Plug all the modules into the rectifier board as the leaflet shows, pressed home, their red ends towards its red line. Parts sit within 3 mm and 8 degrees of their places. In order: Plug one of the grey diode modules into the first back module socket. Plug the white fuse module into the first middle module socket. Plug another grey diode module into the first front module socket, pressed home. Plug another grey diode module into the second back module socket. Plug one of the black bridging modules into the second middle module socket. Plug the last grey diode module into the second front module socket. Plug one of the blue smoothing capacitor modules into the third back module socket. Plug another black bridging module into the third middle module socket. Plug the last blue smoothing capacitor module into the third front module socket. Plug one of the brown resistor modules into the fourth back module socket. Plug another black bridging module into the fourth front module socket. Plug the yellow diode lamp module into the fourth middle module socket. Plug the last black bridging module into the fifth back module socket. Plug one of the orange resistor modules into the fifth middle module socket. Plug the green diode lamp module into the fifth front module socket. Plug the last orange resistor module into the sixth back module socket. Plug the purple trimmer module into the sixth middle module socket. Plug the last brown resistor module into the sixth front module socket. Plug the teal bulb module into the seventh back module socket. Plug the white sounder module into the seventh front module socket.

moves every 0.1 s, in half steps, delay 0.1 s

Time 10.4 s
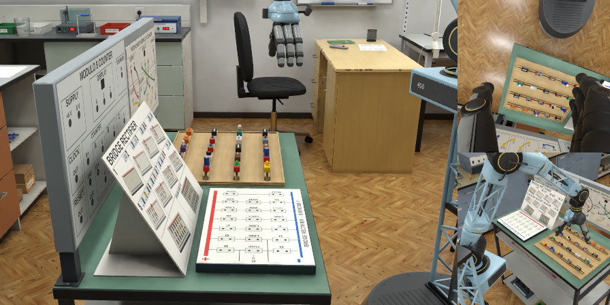C519 R539568688500600500524500403152t500408676i530590678m500590678r470590678e632433667

hold
Ri500503499r500503499
Ri500513494r500513494
Ri500520490r500520490
Ri500528483r500528483
Ri500522485r500522485
Ri500511491r500511491
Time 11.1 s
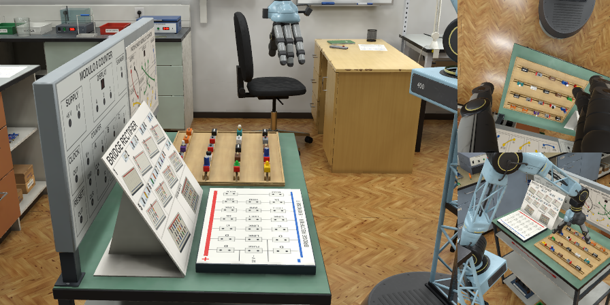C519 R539568688500600500524500403152t500407676i530619662m500590678r470619662e632433667

Ri500506495r500506495
hold
hold
R492508499500502500500t500504500m500497500
R480518496500506500500t500507500m500493500
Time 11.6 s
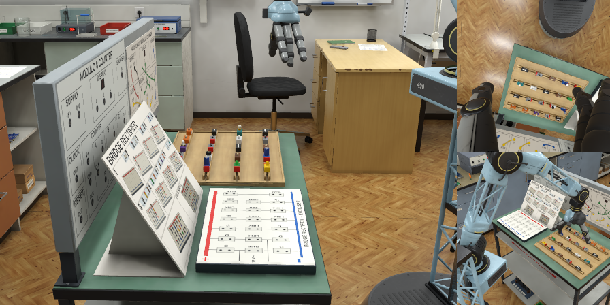C519 R539569688500600500524500403152t500408676i530625657m500589678r470625657e631434667

R466532496500518500500t500510500m500490500
R457542492500530500500t500510500m500490500
R453544491500536500500t500510499m500490499
R455540492500538500500t500508499m500490499
R461536493500538500500t500507500m500490500
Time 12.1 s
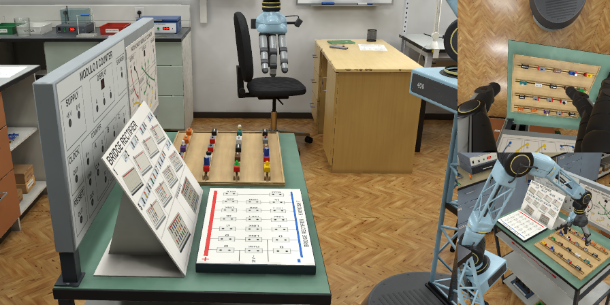C519 R528579687500600500498500400126t500423676i530625657m500573678r470625657e618440670

R463534493502538500500t500506500m500490500
R463534493502538502500t500507500m500489500
R463534493502538502500t500507500m500488500
R467532494500538500500t500508500m500488500
R466530496500538500500t500508499m500488500
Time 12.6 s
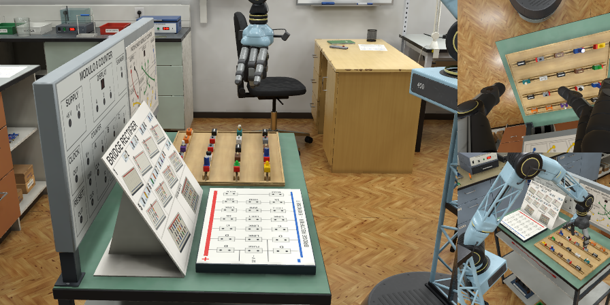C519 R518588685500600500463500407100t500432676i530625657m500556678r470625657e607446669

R466530496500538500500t500509500m500489500
R467530494502538502500t500509500m500489500
R469532494502538502500t500509500m500489500
R469530494500536502500t500510500m500488500
R469530494500536500500t500509500m500495500
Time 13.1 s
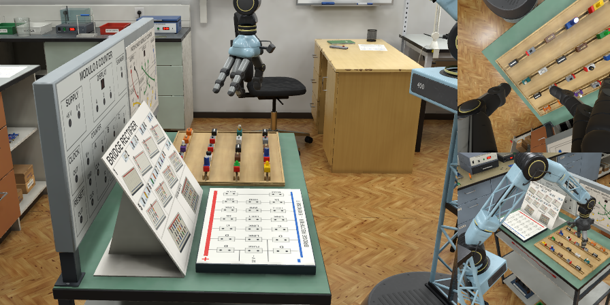C519 R510596683500600500434500425071t500445676i530625657m500539678r470625657e596453666

R466530496500538500500t500510500m500495500
R467532492500538500500t500510500m500497500
R466532496502538500500t500511500
R466532496502538500500t500512500
R465532494500538502500t500510498i500498501m500483496r500498501
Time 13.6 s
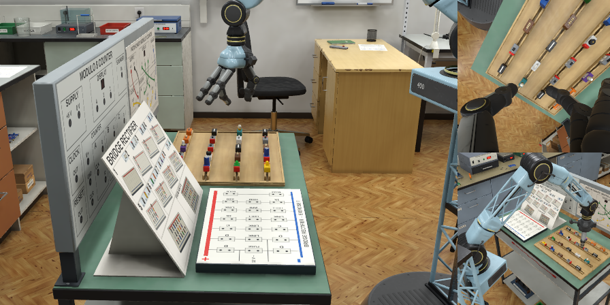C519 R501604682501600500412501453052t500459676i530625657m500534678r470625657e586461662

R465534494500538502500t500501500i500500499m500499500r500500499
R463536493502538502500t500501500i500501499r500501499
R460540495502538500500t500501501
R459542493500536500500t500502500
R456548494500536500500
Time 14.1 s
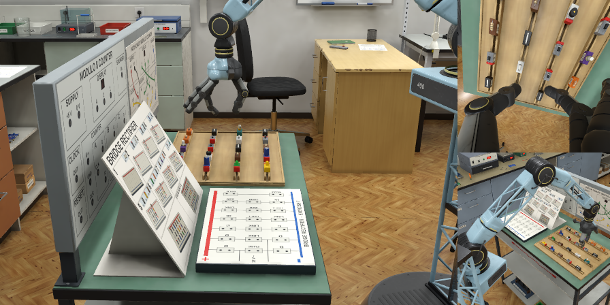C519 R490614681501600500401501486046t500464676i530625656m500532678r470625656e576471658

R452552493502534502500m500501500
R459554493502524502500
R474546495
R492530501500502502500
R498512500
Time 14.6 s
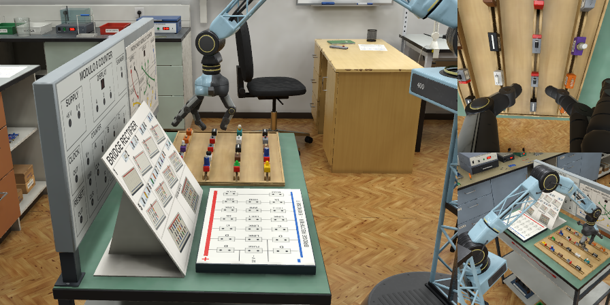C519 R482626680500600500400500504046t500464676i530625657m500533678r470625657e567483656

hold
hold
R500502500
R499516496t500504500m500496500
R499532492500502500500t500507500m500493500
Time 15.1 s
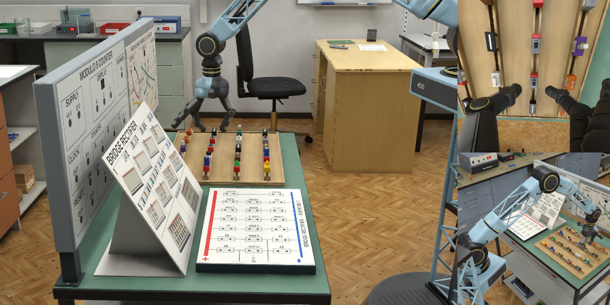C519 R482628679500600500400500504045t500465676i530625657m500533678r470625657e567483656

R499538492t500510500m500490500
R501532496t500511500m500489500
R500518498t500512500m500488500
Rt500505500m500497500
R500500500t500510497i500497503m500485495r500497503
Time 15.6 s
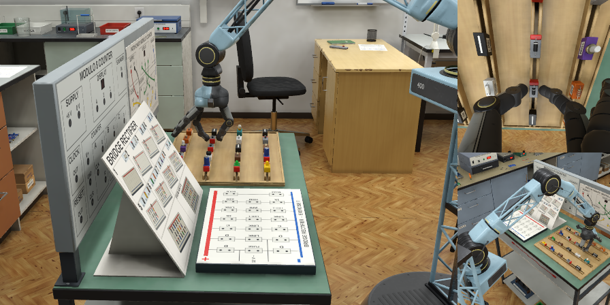C519 R482634678500600500400500505017t500478676i530625657m500519678r470625657e564487656

Rt500522490i500493506m500467483r500493506
Rt500534482i500493506m500451468r500493506
Rt500536480i500492506m500450465r500492506
Ri500492506r500492506
Rt500534481i500492506r500492506
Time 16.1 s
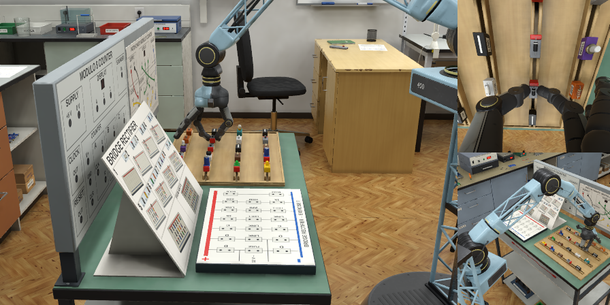C519 R482634678500600500400500505010t500482674i530615665m500516677r470615665e564487656

R500496500i500492505r500492505
R500480500i500492505r500492505
R501462494i500492505r500492505
R503440474500502500500i500492505r500492505
R504428446500504500500
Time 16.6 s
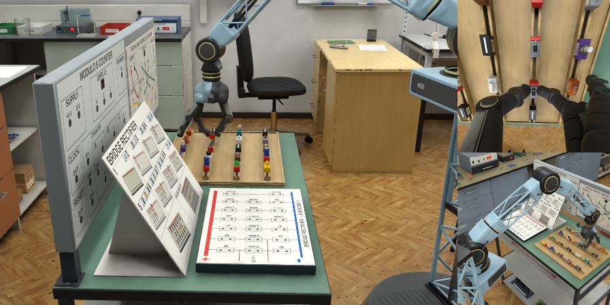C519 R482627676500600500400500506010t500482674i530603673m500516677r470603673e567482654

R505438416500510500500
R507460396500518500500
R506480387500524498500
R507490385502526498500
R509498382500528500500
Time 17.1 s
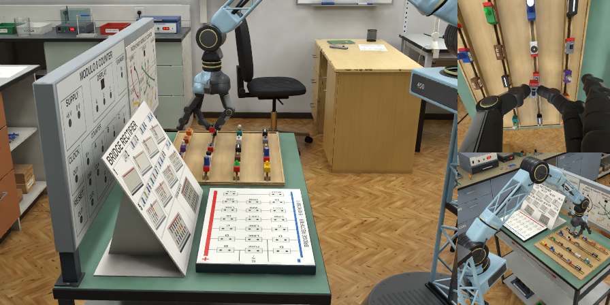C519 R484617650500600501402500522010t500482674i530600675m500516677r470600675e571473637

R509500382500530500500
R509498384500530500500
R509500384500532500500
R507500381500534500500
R507500381500534500500
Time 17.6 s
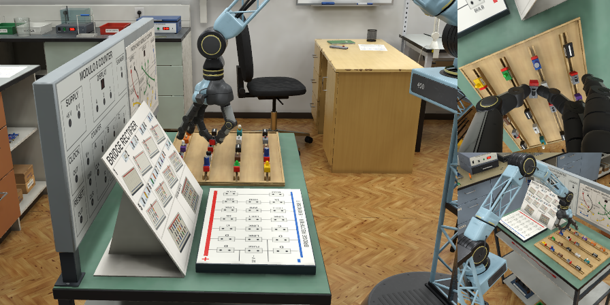C519 R486617619500600501413499549010t500482674i530600675m500516677r470600675e573472616

R507500383500534502500
R509500384502536502500
R509500384502536500500
R507500381500536500500
R507500383500536502500
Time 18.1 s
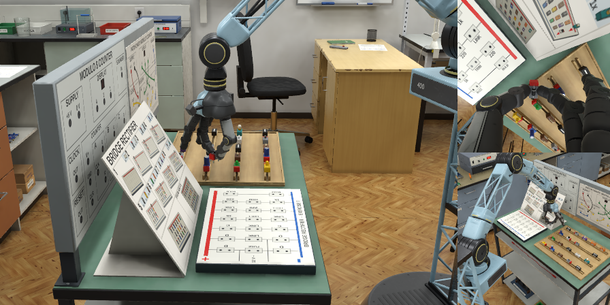C519 R488617588499600501433499575010t500482674i530600675m500516677r470600675e578475594

R509500384500536502500
R509500382500534500500
R507500381500534500500
R507500383500534502500
R509500384500534502500
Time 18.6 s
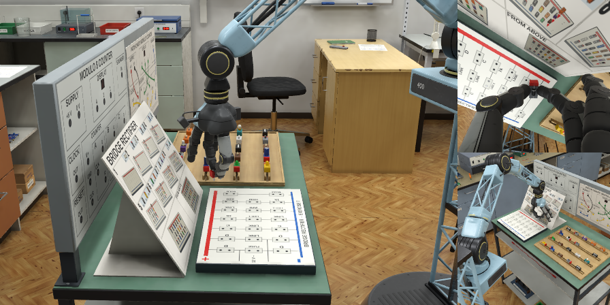C519 R490617557499600502461498592010t500482674i530600675m500516677r470600675e583482575

R509502384502532500500
R507502383500532500500
R507502383500530500500
R509502384500528500500
R509506384500526502500
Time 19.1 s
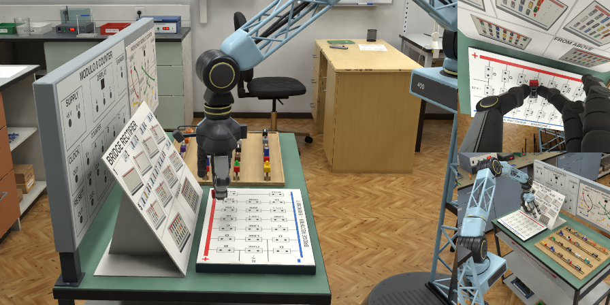C519 R493617527500600503488497599010t500482674i530600675m500516677r470600675e588493558

R507512383500524502500
R507524392500518500500
R507538408500512500500
R504546444
R502542476
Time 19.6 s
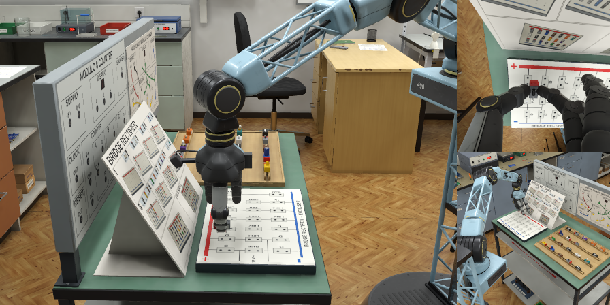C519 R495625501501600504503496600010t500482674i530600675m500516677r470600675e589511548

R499524496
hold
hold
hold
R500500502
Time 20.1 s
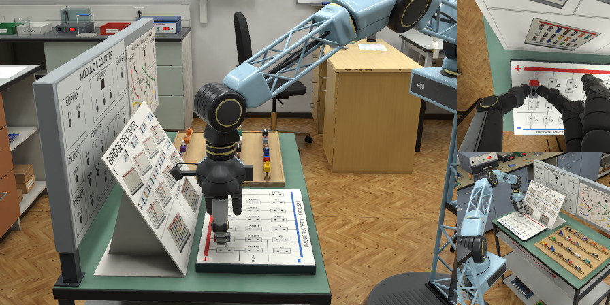C519 R494628501500600503503497600010t500482674i530600675m500516677r470600675e588513548

hold
hold
R500500502
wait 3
R506500499
R513500498498502502500
R511504498
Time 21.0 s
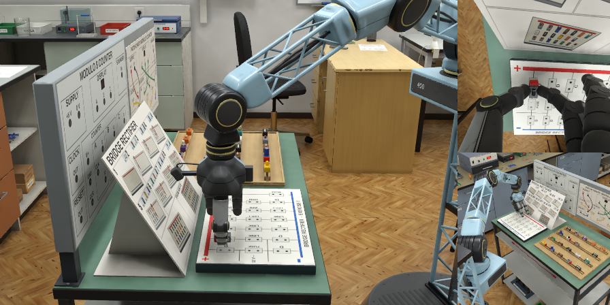C519 R495628501500600503503497600010t500482674i530600675m500516677r470600675e589512547

R504508501
R500508502
R500504500498500500500
hold
hold
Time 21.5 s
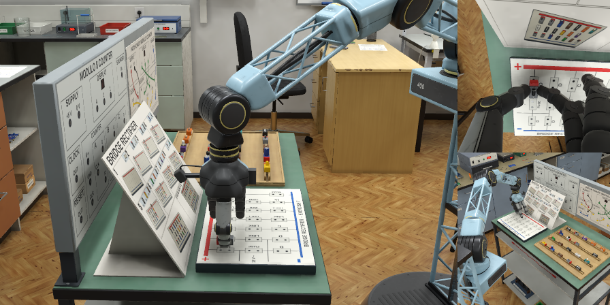C519 R496630501500600501504499600010t500482674i530600675m500516677r470600675e589511547

hold
hold
R500498500
R500498500
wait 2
R500502500
R500506500498500500500
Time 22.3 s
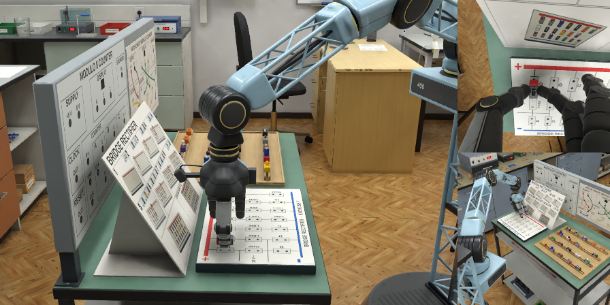C519 R496630500500600501504499600010t500482674i530600675m500516677r470600675e589511547

R500512502
R500516502
R502524500
R502530500
R502538500
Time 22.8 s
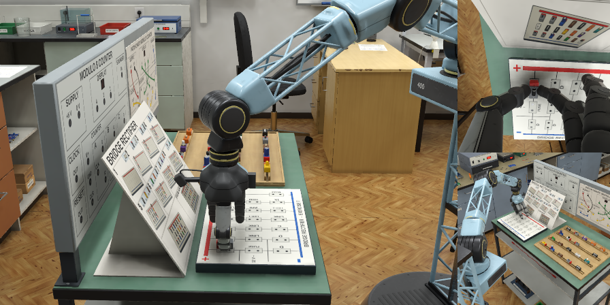C519 R496633501500600500504500600010t500482674i530600675m500516677r470600675e588513547

R502540500
R502538500
R502530502
R502514502
R502500502
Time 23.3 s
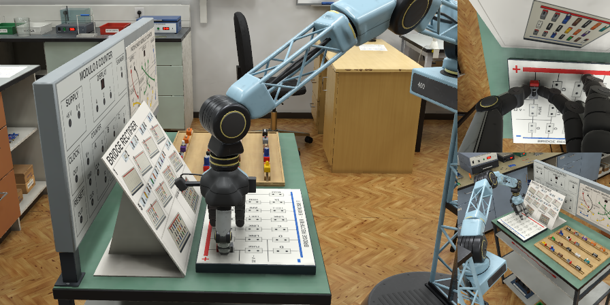C519 R496634500499600500504500600010t500483674i530600675m500516676r470600675e588514547

R502498500
hold
hold
R502498500t500518492m500471486
R502496500t500500499m500499500
R502496502t500499500m500500501
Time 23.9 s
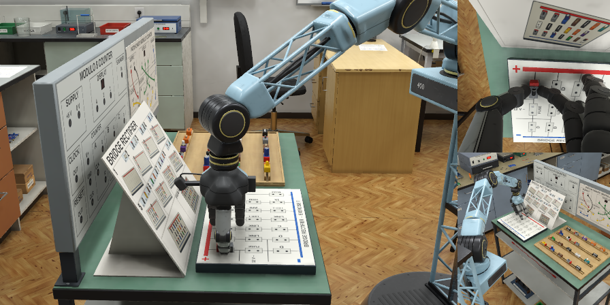C519 R496634501500600501504499600012t500481674i530600675m500517677r470600675e588514547

R502492502m500500499
R500478502t500500499m500500499
R501462508t500500499m500500499
R502450535500498500500t500496500i500502499m500505500r500502499
R502448567500494500500t500490501i500513492m500510501r500513492
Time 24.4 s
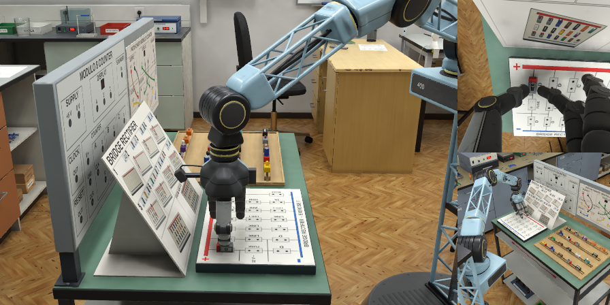C519 R496627503500600500503500600016t500479674i530600675m500518676r470600675e590507549

R503460594500488500500t500487501i500518488m500513501r500518488
R505474609500480500500t500489501i500518487m500511501r500518487
R506488615500476498500t500492501i500512490m500507501r500512490
R506494615500474498500i500508493r500508493
R506498615500472498500i500505496r500505496
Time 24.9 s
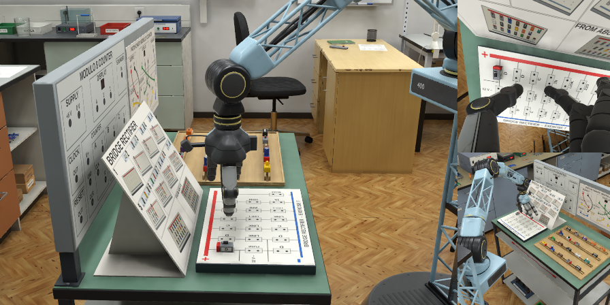C519 R497621531500600500485500599043t500466675i530621660m500532678r470621660e589488561

R506498615502470500500m500501500
R506498615502468500500m500501500
R506498615500468498500
R506500615500468498500
R506500615500466498500
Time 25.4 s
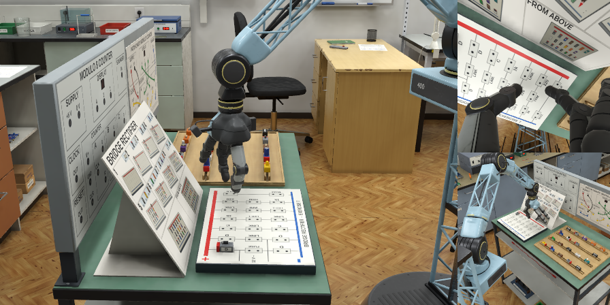C519 R499621561500600500458500591045t500465676i530624657m500533678r470624657e585477578

R506500613500466500500
R504498614500466500500i500500499r500500499
R506500615502464498500
R506498615502464498500i500501499r500501499
R508500613500464498500
